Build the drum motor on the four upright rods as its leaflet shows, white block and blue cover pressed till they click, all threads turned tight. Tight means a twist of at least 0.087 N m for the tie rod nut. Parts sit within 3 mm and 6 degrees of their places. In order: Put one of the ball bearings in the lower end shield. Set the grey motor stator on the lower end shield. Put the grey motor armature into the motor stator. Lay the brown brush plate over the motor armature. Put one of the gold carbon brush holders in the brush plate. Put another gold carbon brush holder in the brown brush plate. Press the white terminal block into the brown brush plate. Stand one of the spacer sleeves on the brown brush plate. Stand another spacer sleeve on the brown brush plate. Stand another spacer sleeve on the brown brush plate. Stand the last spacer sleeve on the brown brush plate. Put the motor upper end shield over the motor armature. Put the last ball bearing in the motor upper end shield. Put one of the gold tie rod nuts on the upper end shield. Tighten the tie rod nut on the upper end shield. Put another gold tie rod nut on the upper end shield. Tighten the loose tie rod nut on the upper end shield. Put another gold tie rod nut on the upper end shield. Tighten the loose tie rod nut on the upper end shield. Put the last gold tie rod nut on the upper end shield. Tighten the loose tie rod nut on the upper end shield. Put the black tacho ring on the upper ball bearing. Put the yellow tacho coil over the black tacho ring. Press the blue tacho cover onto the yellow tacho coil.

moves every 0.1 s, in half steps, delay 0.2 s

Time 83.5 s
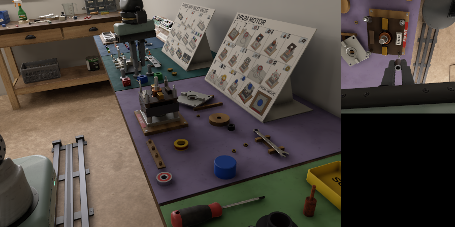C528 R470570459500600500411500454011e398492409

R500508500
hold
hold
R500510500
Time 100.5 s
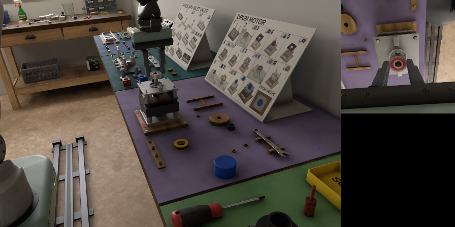C528 R484573452500600499405500469035e404495413

R498512500
R498518500
R500522498
R500524498e499510512
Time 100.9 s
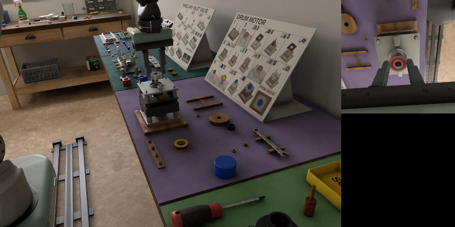C528 R484573452501600501405501469035e405494413

R500528500
R498532500
R498534498
R498534498
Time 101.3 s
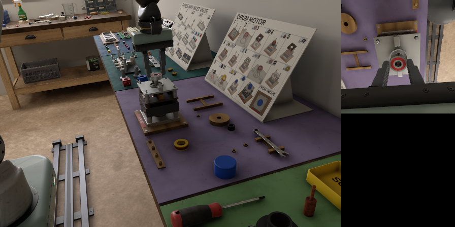C528 R484574452500600501405501469035e404495414

R500534500
R500534500
R498534500
R498530500
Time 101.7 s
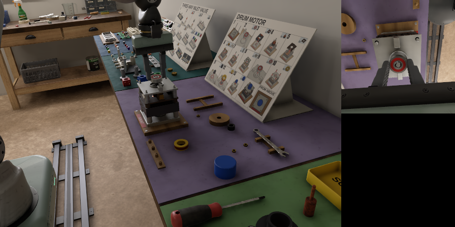C528 R484577452500600501405501469033e405496414

R500534500
R500536500
R498536500
R498534500
